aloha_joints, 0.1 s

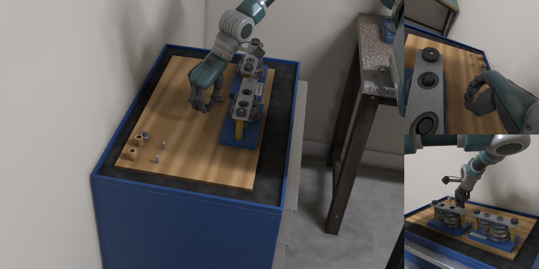R joints 96 52 -123 105 85 -25 0, 521 -120 65, 0 -1 -100, 59 81 0, 19, tips 15 31 124, 24 64 125, 6 65 125, -10 40 59, -21 40 54. Torso joints 862. Base. Camera 334 950 831, 14 -77 -62, -98 -21 3
[1.671, 0.907, -2.141, 1.835, 1.491, -0.437, -0.006, 0.20, 0.015, 0.031, 0.124, 0.024, 0.064, 0.125, 0.006, 0.065, 0.125, -0.010, 0.040, 0.059, -0.021, 0.040, 0.054, 0.862, 0.000, 0.000, 0.000]

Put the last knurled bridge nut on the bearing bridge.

[1.615, 0.983, -1.997, 1.822, 1.832, -0.601, -0.555, 0.04, 0.016, 0.042, 0.121, 0.023, 0.058, 0.123, 0.006, 0.060, 0.123, -0.010, 0.040, 0.058, -0.021, 0.040, 0.053, 0.863, 0.000, 0.000, 0.000]
